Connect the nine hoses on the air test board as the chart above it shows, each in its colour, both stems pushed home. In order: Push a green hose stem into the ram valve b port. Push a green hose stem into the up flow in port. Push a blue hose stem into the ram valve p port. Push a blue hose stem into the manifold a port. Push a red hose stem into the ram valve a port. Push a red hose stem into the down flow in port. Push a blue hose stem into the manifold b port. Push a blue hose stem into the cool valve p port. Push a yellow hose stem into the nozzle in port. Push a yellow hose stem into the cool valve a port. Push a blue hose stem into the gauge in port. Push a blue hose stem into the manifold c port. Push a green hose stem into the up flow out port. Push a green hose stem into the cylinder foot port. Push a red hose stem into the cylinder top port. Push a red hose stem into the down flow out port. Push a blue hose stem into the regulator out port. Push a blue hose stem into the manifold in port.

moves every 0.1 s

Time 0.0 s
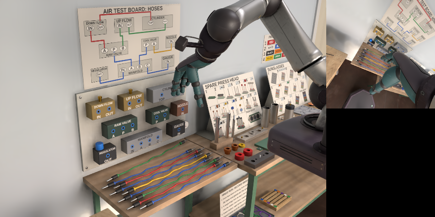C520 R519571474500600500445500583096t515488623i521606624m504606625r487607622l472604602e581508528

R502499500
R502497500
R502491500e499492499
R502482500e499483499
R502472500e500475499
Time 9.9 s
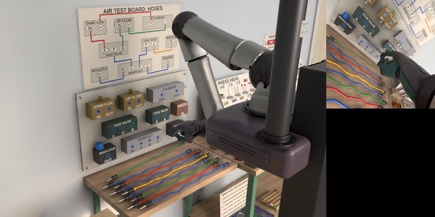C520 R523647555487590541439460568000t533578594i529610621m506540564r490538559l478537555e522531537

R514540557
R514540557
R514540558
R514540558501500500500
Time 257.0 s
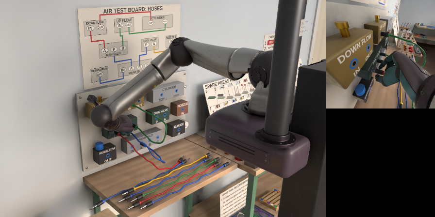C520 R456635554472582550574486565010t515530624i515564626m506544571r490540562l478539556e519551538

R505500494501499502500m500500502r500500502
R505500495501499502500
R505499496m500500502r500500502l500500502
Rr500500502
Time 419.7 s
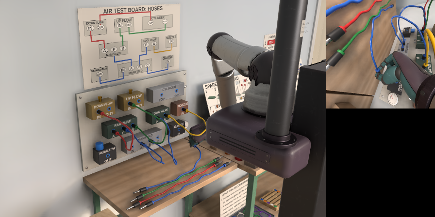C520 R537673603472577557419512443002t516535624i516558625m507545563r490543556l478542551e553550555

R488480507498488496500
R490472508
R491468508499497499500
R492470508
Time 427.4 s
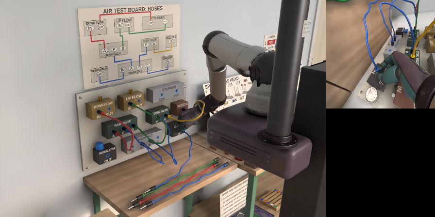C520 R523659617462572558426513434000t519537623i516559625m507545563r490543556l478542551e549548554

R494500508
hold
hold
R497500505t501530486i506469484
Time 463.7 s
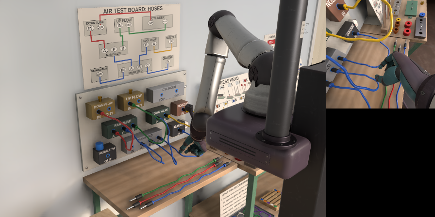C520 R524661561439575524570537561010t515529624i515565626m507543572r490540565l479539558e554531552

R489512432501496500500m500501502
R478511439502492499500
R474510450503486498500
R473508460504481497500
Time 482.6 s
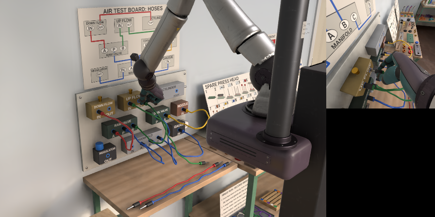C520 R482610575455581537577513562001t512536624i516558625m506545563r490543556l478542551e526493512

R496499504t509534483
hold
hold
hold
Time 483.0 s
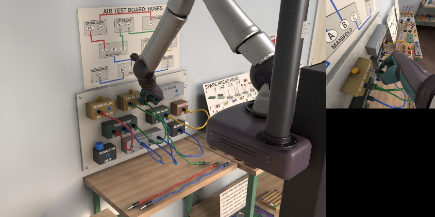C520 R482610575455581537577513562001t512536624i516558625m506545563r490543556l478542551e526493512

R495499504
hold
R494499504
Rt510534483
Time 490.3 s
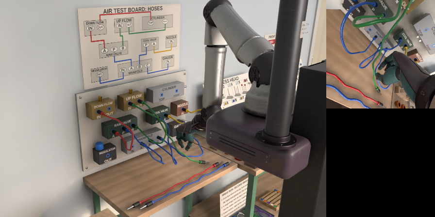C520 R524655562503598518428490568003t516534623i516561624m506543574r490540566l479539559e549519547

R498530499503499499500t502521491i503481492m500500497r500500497l500500498
R501530498504498499500t500502500i500498500m500500501r500499500l501500500
R510526494506497499500t499489503i498510503r500500501
R518522491507495500500m500500502l500500502
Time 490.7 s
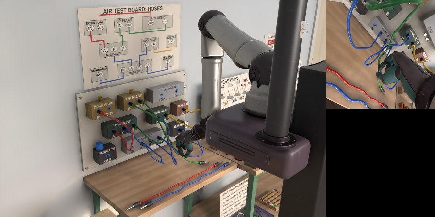C520 R524664562504598521427488567000t516539622i516557624m506543574r490540565l479539559e545529549

R524518489508494500500i499506502l500500501
R526517490509493500500t500497501
R527517495509492499500
R527518499509492498500
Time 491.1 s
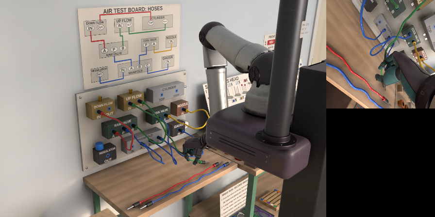C520 R532670560502595531422482559008t515531624i515563626m506544574r490540566l479539560e546540552

R528518503508492498500
R527518505508492498500
R526515507507494498500
R522512508506495498500
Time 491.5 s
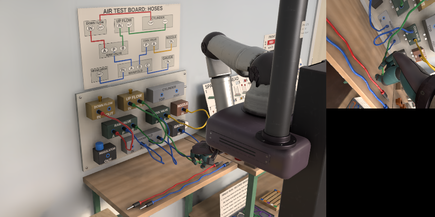C520 R539675561501593538417480552008t515531624i515563626m507544574r490540566l479539560e549549554

R519509509504497498500e510514503
R517506510503499498500e511508503
R515504510503500499500e510505504
R514503510
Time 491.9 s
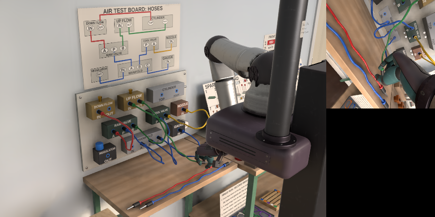C520 R545677565502591542416479549008t515531624i515563626m507544574r490540566l479539560e552552555

R512502509502500499500
R509502508
hold
R503500502
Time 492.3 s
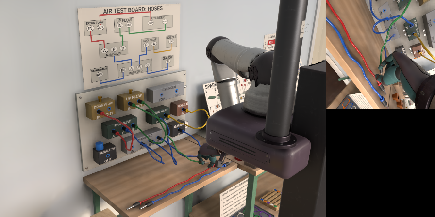C520 R547678568503590543415479549008t515531624i515563626m507544574r490540566l479539560e553553555

hold
hold
hold
R501499500503503503500t500499500i500501500
R502499501505506506500
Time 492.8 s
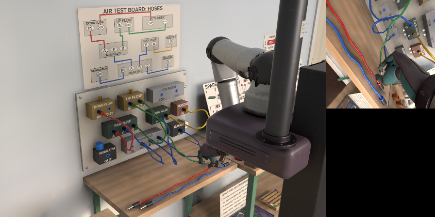C520 R548678568502590544416478550008t515530624i515563626m507544574r490540566l479539560e554553555

R502498502508509510500
R502498504510511512500
R499496507512513512500
R496496510511513510500
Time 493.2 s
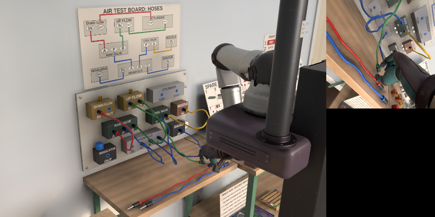C520 R548677570498585553426463556009t515530624i515563626m507544574r490540566l479539560e559559556

R492497511508512507500
R490500511505511504500
R491503510503508502500
R493506507502506501500
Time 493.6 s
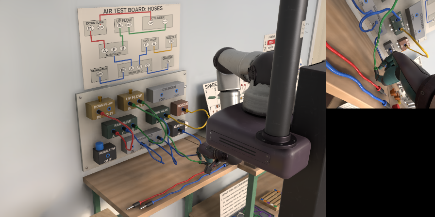C520 R545677574500582558434457562008t515530624i515563625m507544574r490540566l479539560e561563556

R495507505
R497506503i499501500
R498504502i499502500
hold
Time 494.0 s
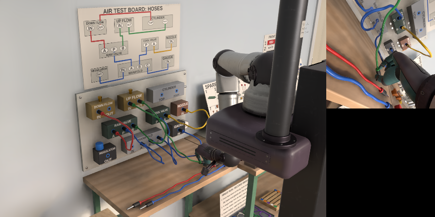C520 R544679575501581558436456563009t515530624i515563625m507544574r490540566l479539560e560565556

hold
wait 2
R500500499498503500500
R500499499496507501500
R499499500493512502500
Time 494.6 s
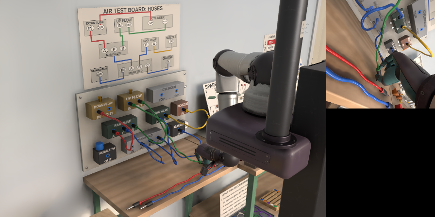C520 R544679575502582557437457565009t515530624i515564625m507544574r490540566l479539560e560564556

R499498500492514502500
R499498501492515502500
R499498500493513502500i500502500
R499499500495509501500
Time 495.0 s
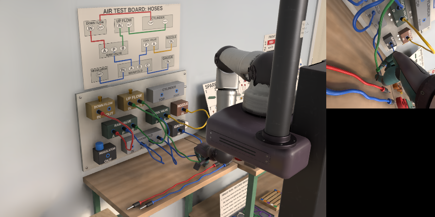C520 R544679575508587549449461577009t515530624i515564625m507544574r490540566l479539560e562561557

hold
hold
Ri499501500
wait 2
Rt500505500i500497500
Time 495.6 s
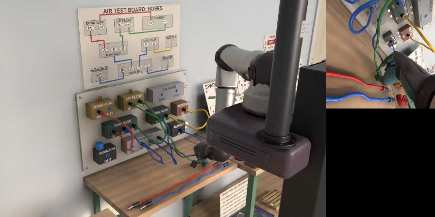C520 R543679575510588547452463580009t515530624i515564625m507544574r490540566l479539560e562560557

Ri500496500
Rt500505500
Rt500505500i501496500
Rt500507498i501494498m500500499
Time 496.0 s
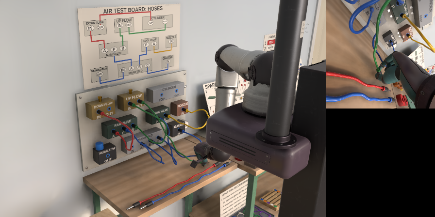C520 R543679575510588547452463580004t515534625i515561625m507544574r490540566l479539560e562560557

Rt501514495i502487496m500500497r500500497l500500498
Rt502521492i503481493l501500497
Rm500500497r500500497
Rm500500497r500500497l501501497
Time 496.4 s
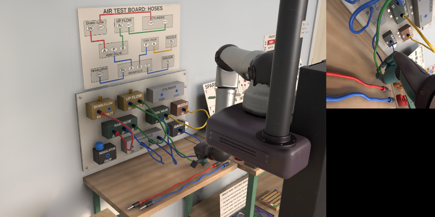C520 R543679575510588547452463580001t515535624i516559625m507544571r490540563l479539557e562560557

Rm500500497r500500497
Rm500500497l500500498
Rm500500497r500500497l500500498
hold
Rm500500497r500501497l500501498
hold
R501499498m500500497l500501498
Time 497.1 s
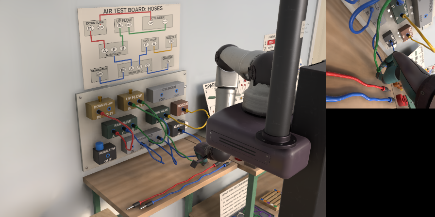C520 R543679575510588547452463580001t515535624i516559625m507544565r490541558l478541552e562560557

R502497495m500501498r500501499
R504494490
R507490484
R507483478500499500500m500500499r499501499l500501500
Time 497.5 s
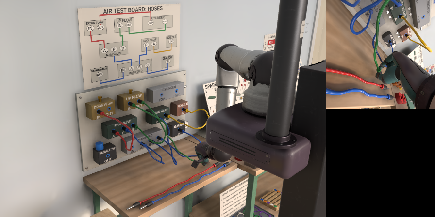C520 R545677572510588547452463580002t515535624i516559625m507545563r490542557l478541551e562560557

R506474474500497499500e502484501
R503462472499495499500e501472502
R500451471499492498500e498458500
R497442473499490497500e494447497
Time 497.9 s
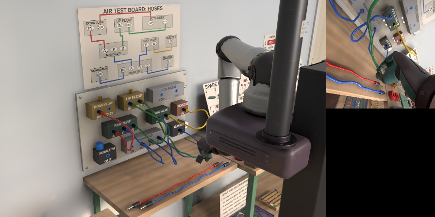C520 R545666564509588547447464577002t515535624i516559625m507545563r490542556l478542551e563552557

R495436477499487497500e493436493
R494433483499485496500e495426488
R494431489499483496500e495418480
R495430496499480495500e498410471
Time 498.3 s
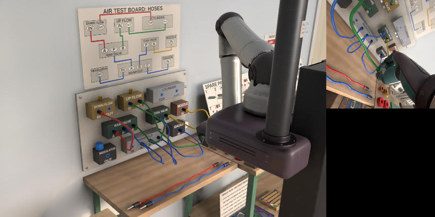C520 R543646559505588547434467568002t515535624i516559625m507545563r490542556l478542551e561532554

R494430502500478494500e502405461
R495433508500477494500
R495438512500476493500
R495447516501475493500
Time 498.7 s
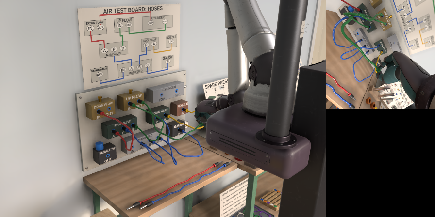C520 R541626561499588547418472549002t514535624i516559625m507545563r490542556l478542551e562503542

R496458520501474493500
R497468524502474493500
R498474526502474493500
R498477526503474493500
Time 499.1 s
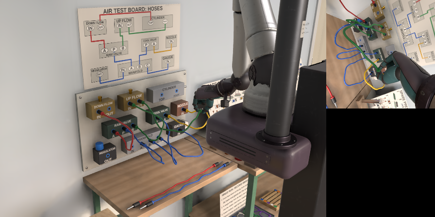C520 R539615569492587548405478524002t514535624i516559625m507545563r490542556l478542551e567489530

R497480526503473493500
R497484525503473493500
R498489526504473494500
R498493525505474494500
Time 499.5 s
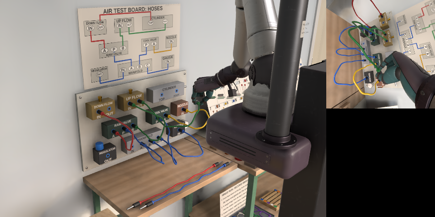C520 R537610577484586548401484496002t514535624i516559625m507545563r490542556l478542551e569486527

R498495525505474495500
R497496525505474495500
R497496525505473495500
R496497526505473495500
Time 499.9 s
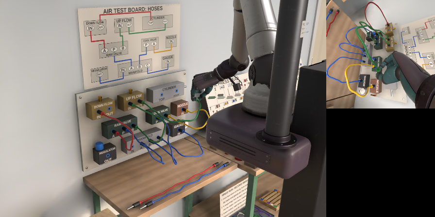C520 R536609585476585547406491468002t514535624i516559625m507545563r490542556l478542551e568489530

R494498529506474496500
R491500532506474496500
R488502536506476497500
R486503536505479498500
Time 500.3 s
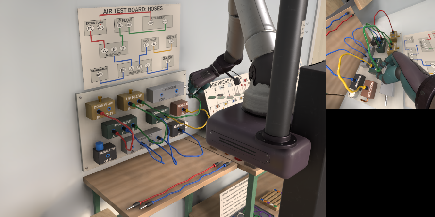C520 R533609595466583545418497443002t514535624i516559625m507545563r490542556l478542551e565495536

R484503533504484498500
R485502527503489499500
R487500519
R491500511
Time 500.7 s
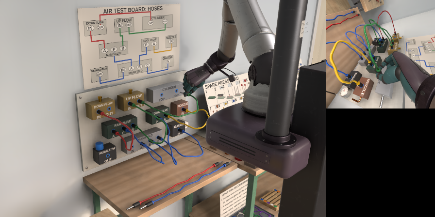C520 R528610604462582542425500434002t514535624i516559625m507545563r490542556l478542551e563503541

R495499505
hold
hold
Rt504520493r500501499
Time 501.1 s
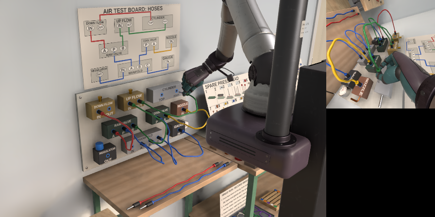C520 R527610605462582543425500433002t514535624i516559625m507545563r490542556l478542551e562504542

hold
hold
hold
R500500502502499502500
